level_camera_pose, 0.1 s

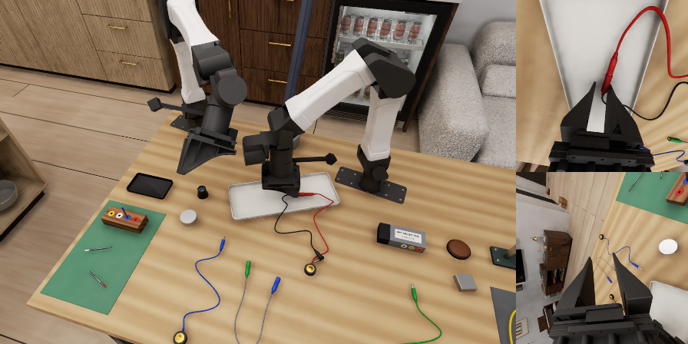R -165 502 472, -27 61 -74, -35 66 67, 36. L 97 724 588, 2 100 3, -1 3 -100, 21. Camera 1562, -1 74 68, 100 1 0
R459626368473561426465566567036 L524681397502600503499503400021

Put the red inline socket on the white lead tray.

R459626368473562426465566567036 L525677397498600502499502400036
